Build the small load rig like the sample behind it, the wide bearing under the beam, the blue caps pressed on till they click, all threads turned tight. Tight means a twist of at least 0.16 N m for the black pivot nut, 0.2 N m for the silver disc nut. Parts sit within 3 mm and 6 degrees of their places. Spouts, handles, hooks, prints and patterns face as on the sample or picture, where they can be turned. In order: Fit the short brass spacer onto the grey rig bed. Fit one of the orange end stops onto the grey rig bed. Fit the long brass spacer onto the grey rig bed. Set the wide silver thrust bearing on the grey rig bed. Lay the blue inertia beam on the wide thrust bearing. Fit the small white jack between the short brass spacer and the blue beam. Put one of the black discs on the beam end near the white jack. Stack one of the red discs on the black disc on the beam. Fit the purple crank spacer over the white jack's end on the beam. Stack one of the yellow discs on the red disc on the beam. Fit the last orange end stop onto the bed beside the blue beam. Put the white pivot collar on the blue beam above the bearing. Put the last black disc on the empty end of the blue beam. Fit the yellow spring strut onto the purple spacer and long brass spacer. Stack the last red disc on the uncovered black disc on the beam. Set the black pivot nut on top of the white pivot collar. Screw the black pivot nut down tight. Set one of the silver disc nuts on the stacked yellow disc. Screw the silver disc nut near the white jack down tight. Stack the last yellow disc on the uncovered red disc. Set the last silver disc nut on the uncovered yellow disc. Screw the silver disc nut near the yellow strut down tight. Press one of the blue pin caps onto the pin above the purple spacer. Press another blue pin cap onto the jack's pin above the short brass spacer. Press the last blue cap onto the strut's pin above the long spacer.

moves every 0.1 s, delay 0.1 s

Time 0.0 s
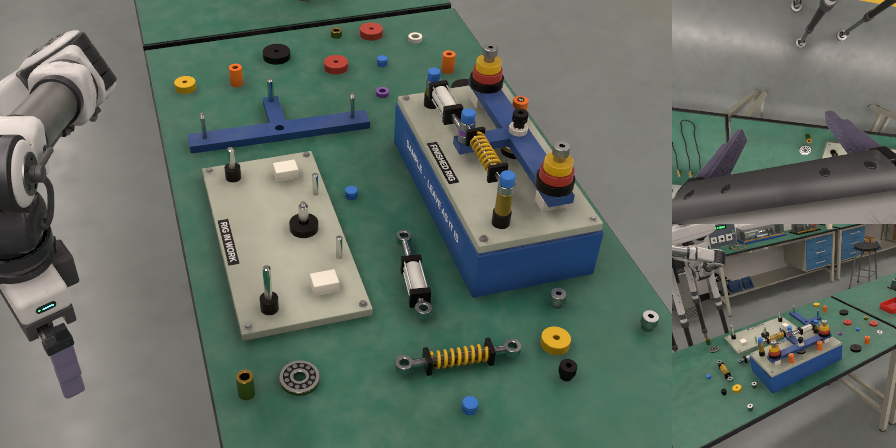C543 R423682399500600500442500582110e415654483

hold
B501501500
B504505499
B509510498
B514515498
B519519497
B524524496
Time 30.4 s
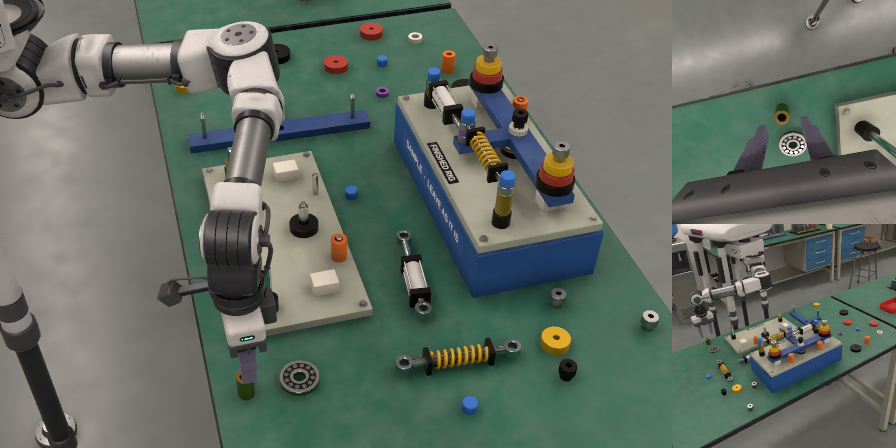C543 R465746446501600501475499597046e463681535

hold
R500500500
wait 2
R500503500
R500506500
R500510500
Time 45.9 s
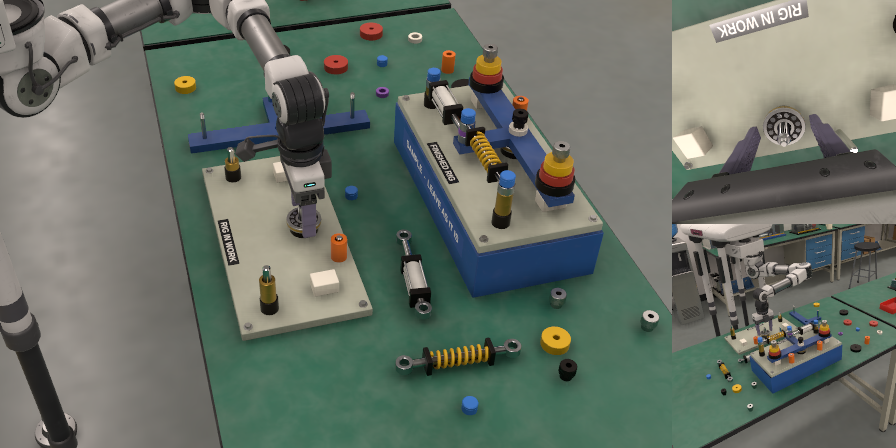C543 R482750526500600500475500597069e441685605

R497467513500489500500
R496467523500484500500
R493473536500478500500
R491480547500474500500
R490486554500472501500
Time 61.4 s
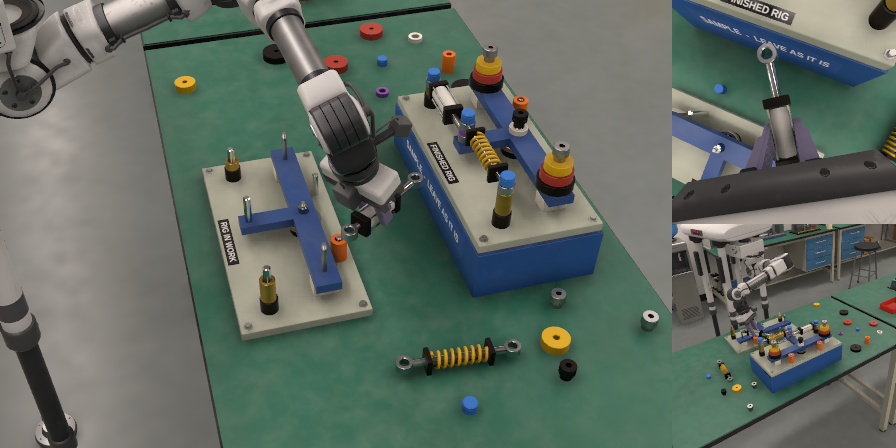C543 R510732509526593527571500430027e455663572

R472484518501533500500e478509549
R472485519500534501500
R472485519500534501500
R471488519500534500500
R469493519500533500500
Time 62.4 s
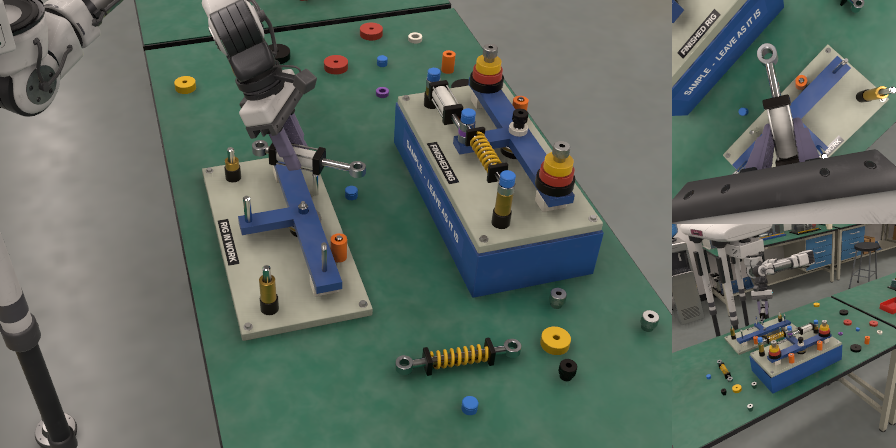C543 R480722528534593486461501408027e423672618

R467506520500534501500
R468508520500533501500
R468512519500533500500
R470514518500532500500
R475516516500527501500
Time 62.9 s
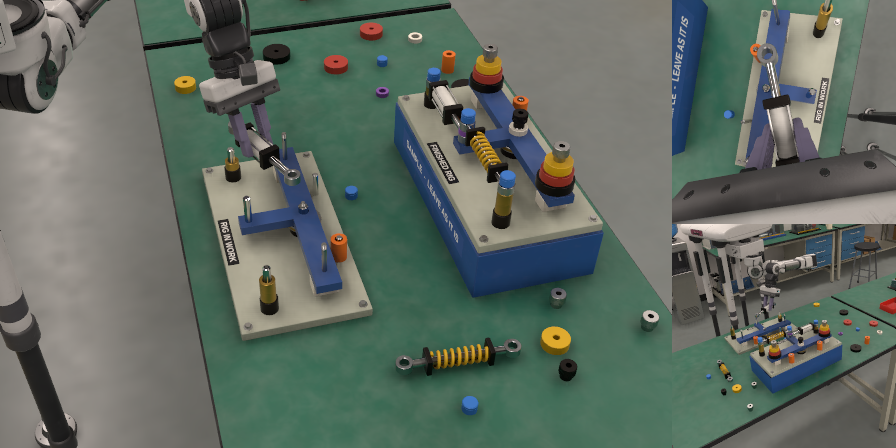C543 R463725538521593470416501445027e403687630

R481515512500521501500
R488512507500513501500
R495508503500507500500
R498504501
hold
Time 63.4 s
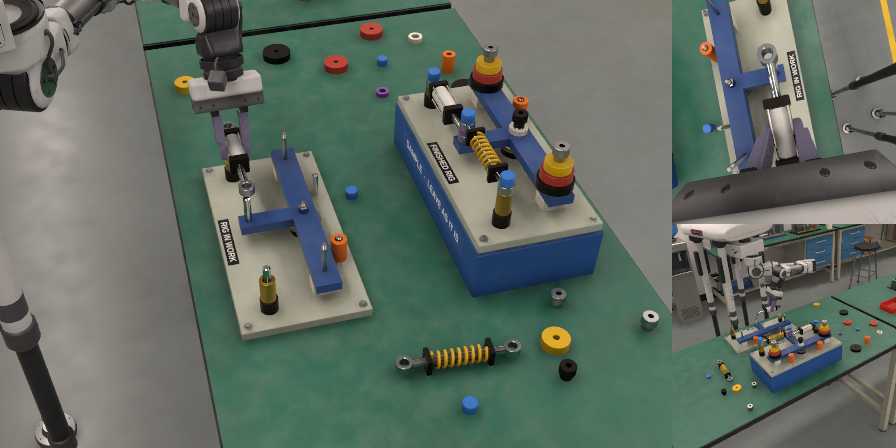C543 R455732543509593464403500475027e394696633

R500499500
hold
hold
R500500500
R500502500
R500504500
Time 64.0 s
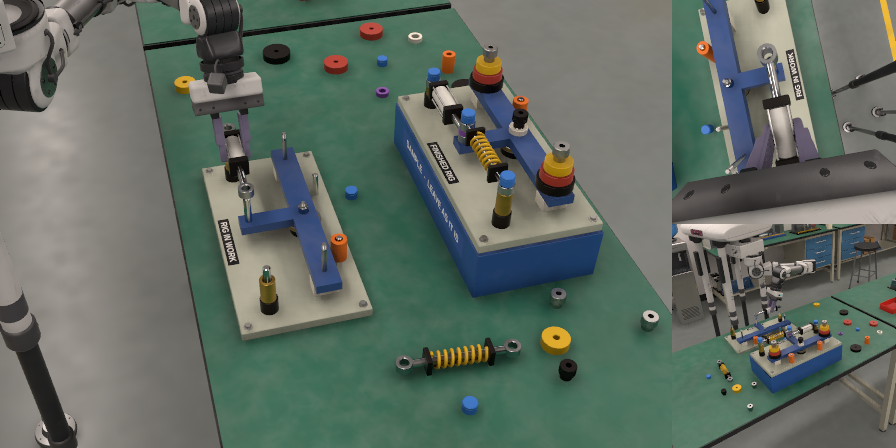C543 R455733543509593465403500475027e394697633

R500505500
R500507500
R500509500
R500510500
R500511500
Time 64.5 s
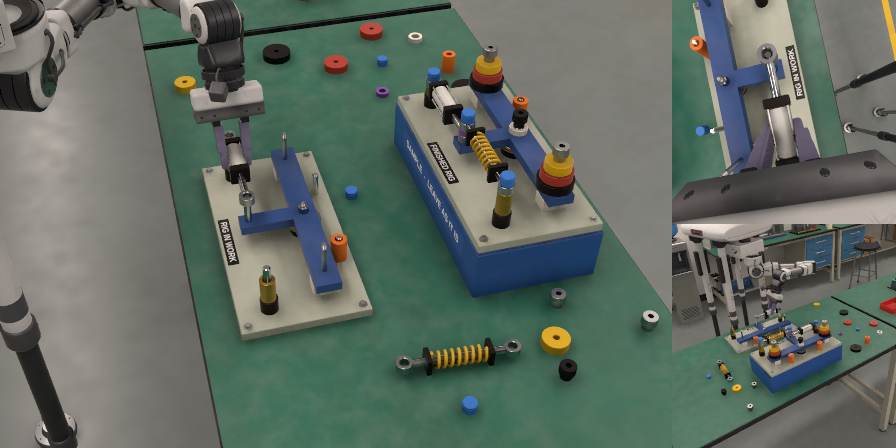C543 R455737543509593465403500475027e394699633

R500511500
R500512501
R499513501
R500514500
R500511500
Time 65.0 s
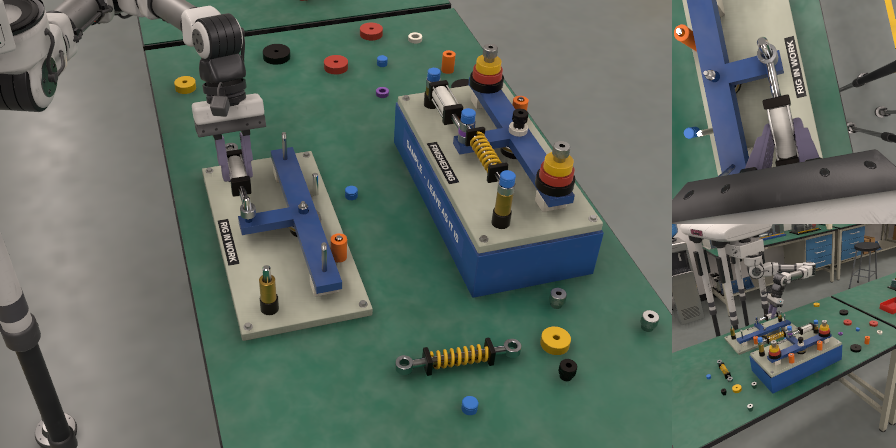C543 R455744543509593464403500475027e393702633

R500507500
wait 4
R500501500500500500513
hold
hold
hold
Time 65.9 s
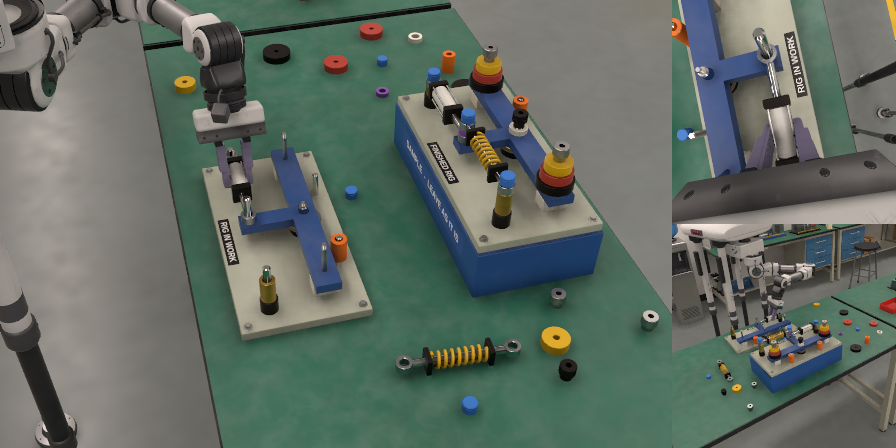C543 R455747543510593464403500475027e392704632

hold
hold
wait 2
R499496502
R499493505
R497490514
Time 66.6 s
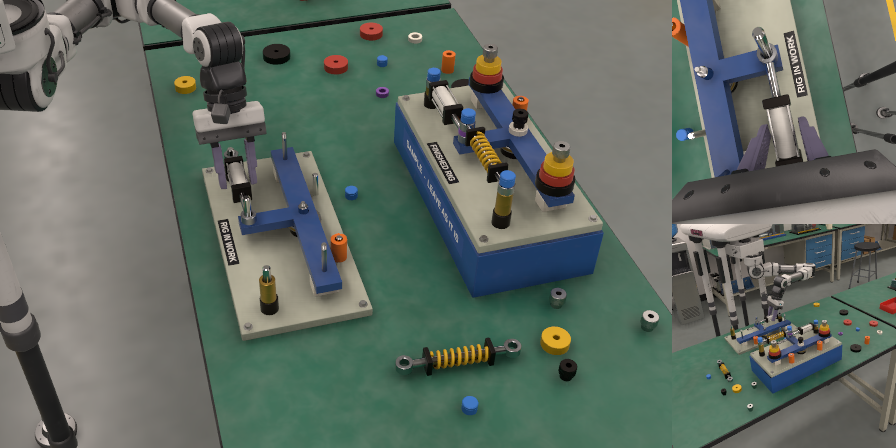C543 R455747543509593464403500475040e392704632

R494490524501500500540
R491492539503500501500
R489495549504500502500
R489498556505500502500
R490500559506500501500
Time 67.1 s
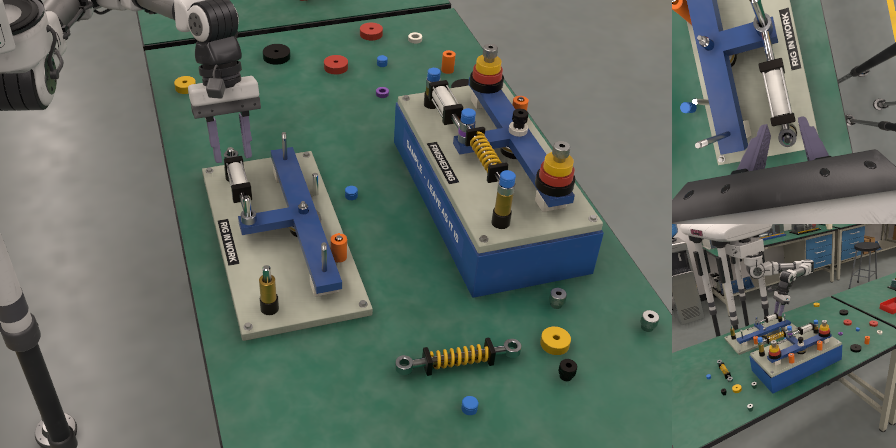C543 R451743558508594467403500475046e379701635

R493501561507500501500
R496502561507500502500
R498502560506500502500
R499502560506500502500e483497498
R501502561506500502500
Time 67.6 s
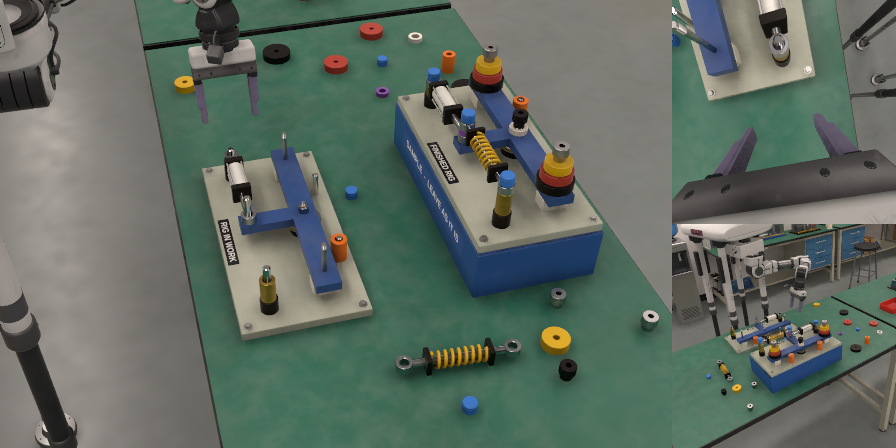C543 R448743588506597477403500475080e362698634

R504503560507500502500
R507504560507500502500
R510504559506500501500
R513504559506500501500
R514504559507500501500
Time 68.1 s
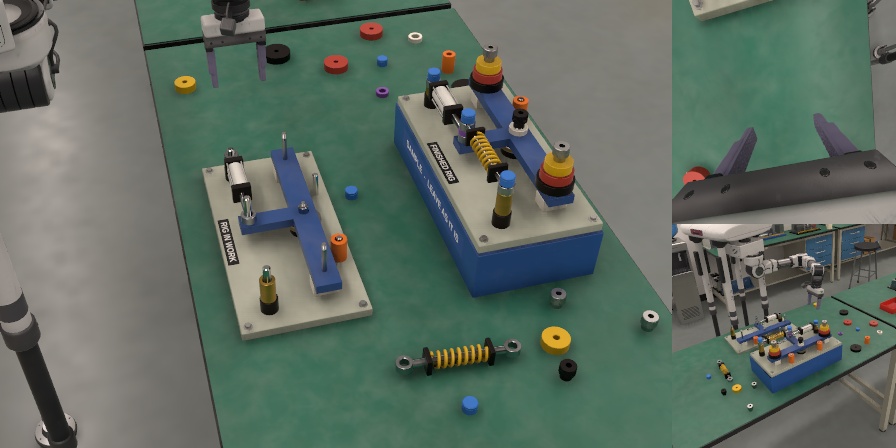C543 R450745619503599486403499475080e360696634

R516504558507500502500
R518505557507500502500
R521506555507500501500
R522508552506500501500
R519510542504500500500
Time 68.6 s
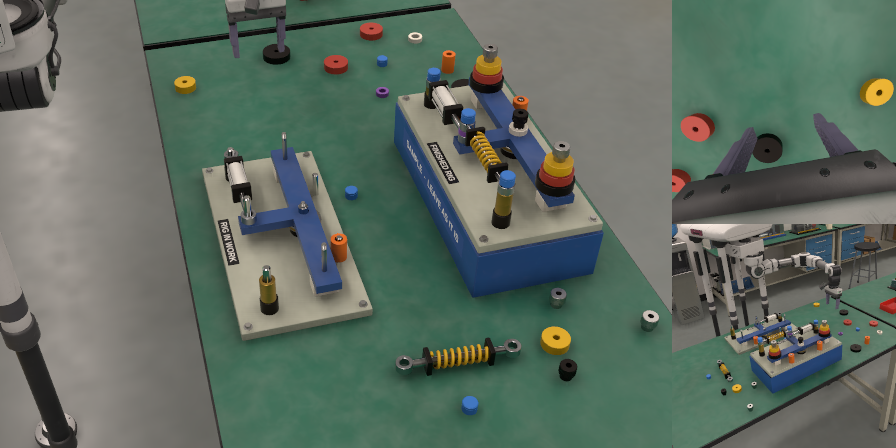C543 R458747648500600497403499475080e370692635

R516512532
R510511519
R506509509501500500500
R502505503
R501502501
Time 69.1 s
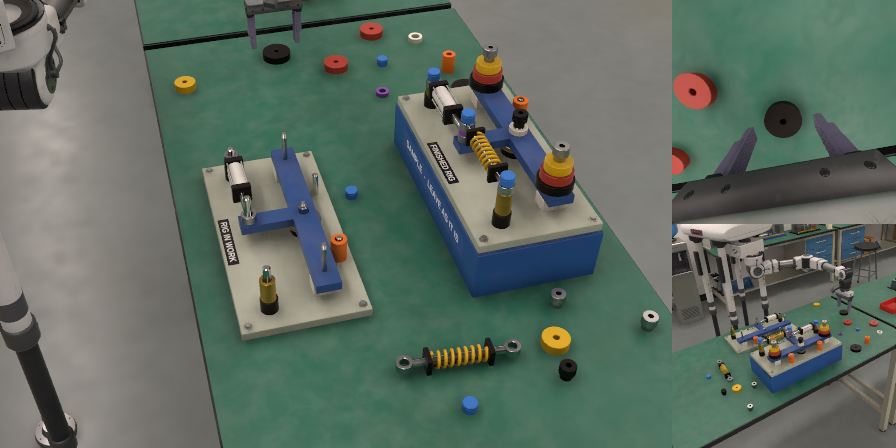C543 R464752662499600500403499475080e379694635

hold
hold
R500503500
R500507500500500500490
R500513500
R500515500500500500478
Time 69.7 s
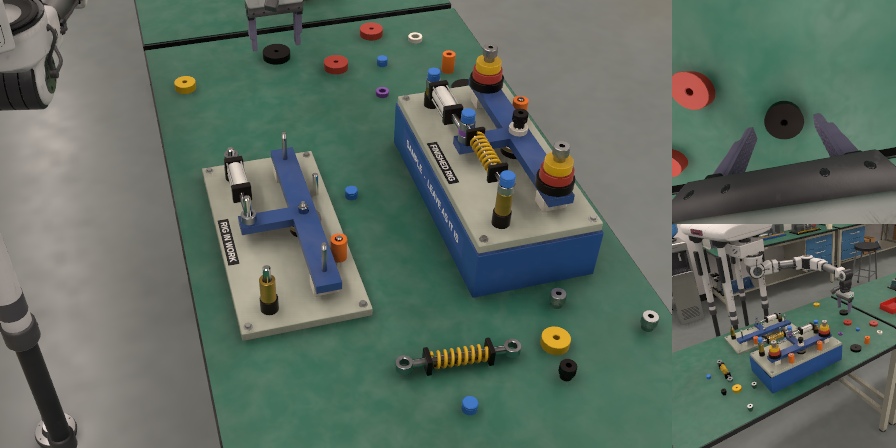C543 R464754663499600501403499475080e379695635

R500513500
R500509500
R500505500
hold
hold
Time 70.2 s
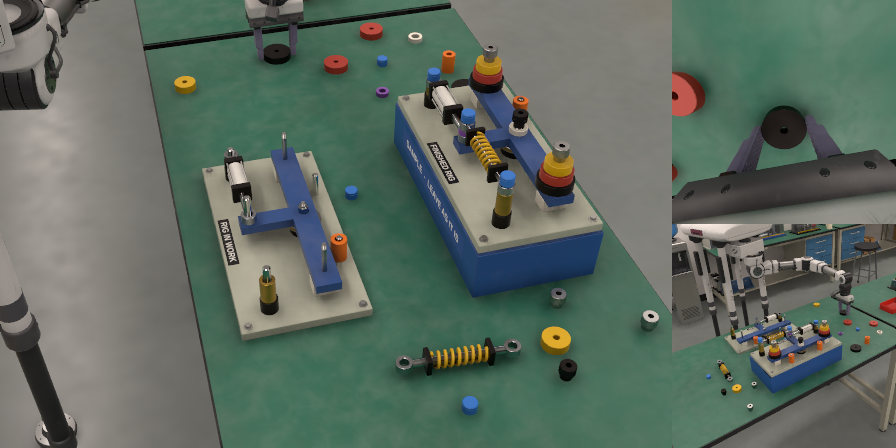C543 R464759663499600501403499475058e379697635

R500500500500500500460
R500500500500500500490
R500500500500500500490
R500500500500500500490
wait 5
R500497500
R500492499
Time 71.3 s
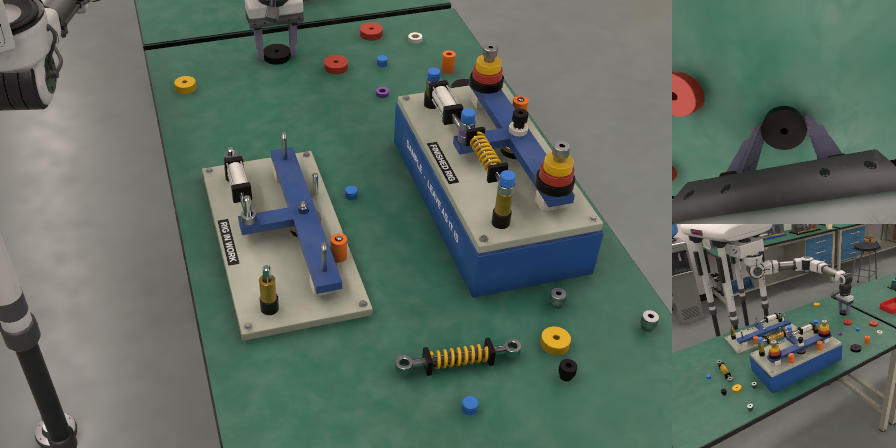C543 R464759663499600501403499475058e379697635

R501484493
R501477486
R502470476
R503466467e495487500
R505466458
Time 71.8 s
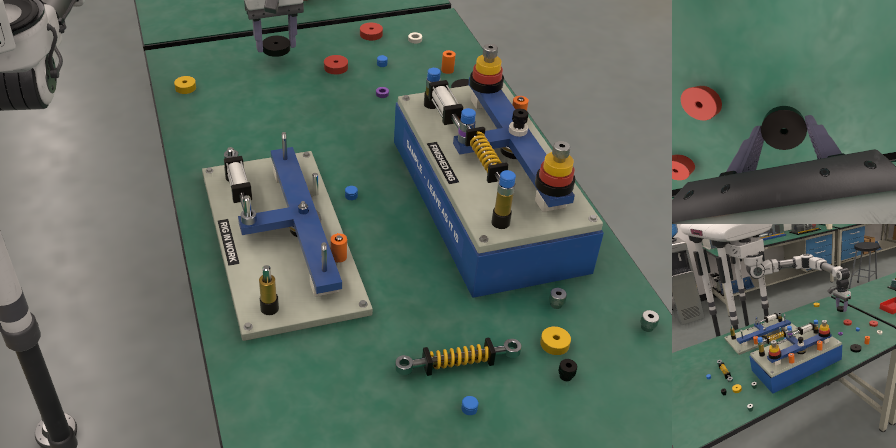C543 R465749656499600501403500475058e378693635

R504469453
R504471450
R504474449
R505476448
R505477448
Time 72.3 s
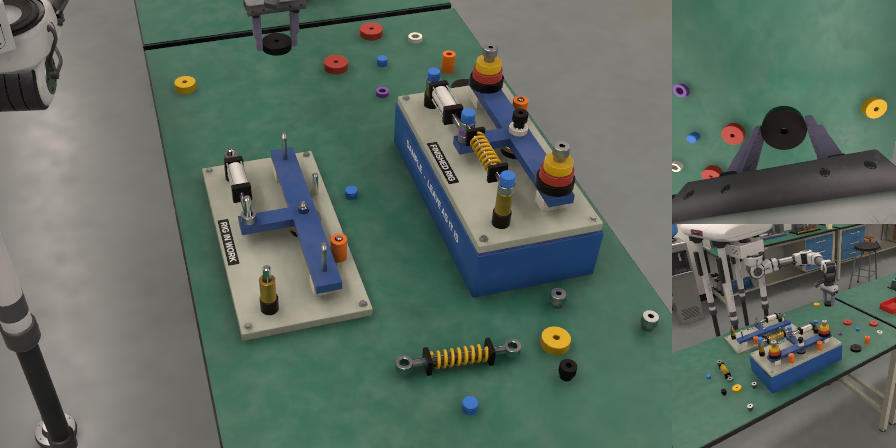C543 R467735632500600501403500475058e378686635

R505479447
R505481446
R505485445
R505488445e521494497
R504491445
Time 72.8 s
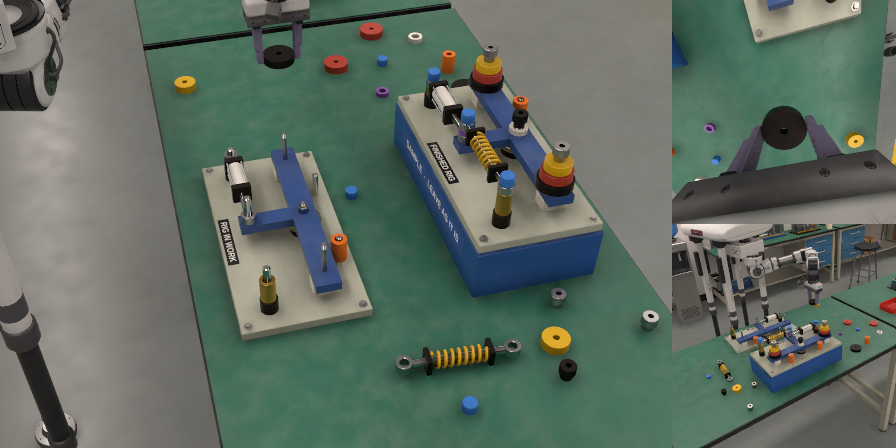C543 R470726605500600501403500475058e385680633

R505493444
R505495444
R505498444
R504502446
R504507449
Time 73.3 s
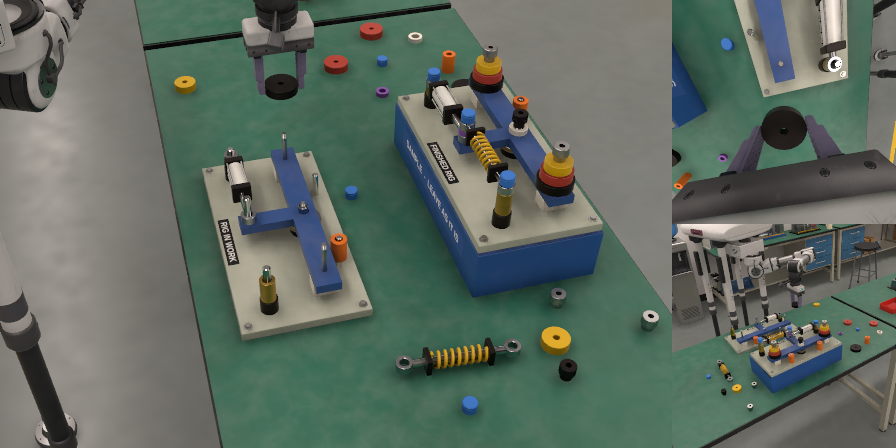C543 R472724577500600501403500475058e399676630

R504510458
R503511469
R502509482
R501507492
R500504497
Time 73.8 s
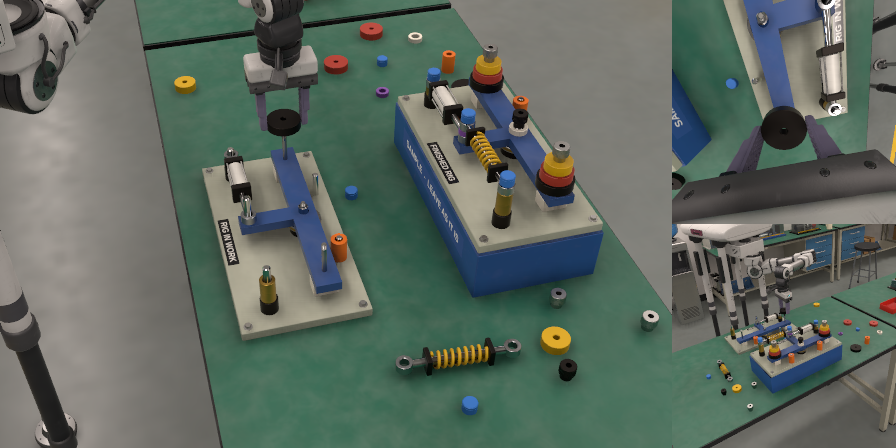C543 R474729560500600501403500475058e412676625

hold
R500499500
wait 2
R500500500
R499502500
R499504500
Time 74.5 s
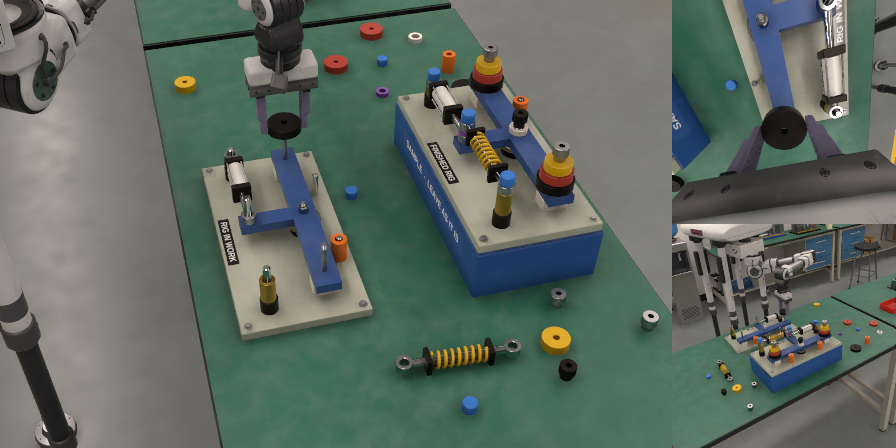C543 R474730560500600501403500475058e413676625

R499506500
R500510500
R500515500
R500519500
R500521500
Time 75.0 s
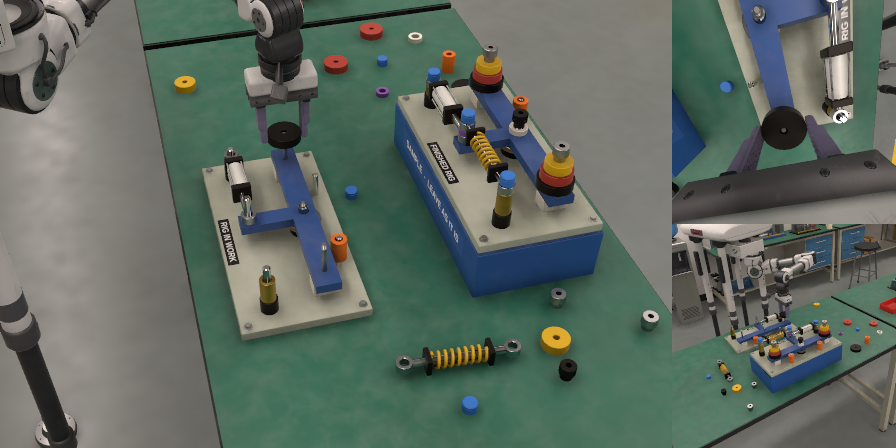C543 R474736560500600501403500475058e413678625

R500521500
R500519500
R500513500
R500506500
hold
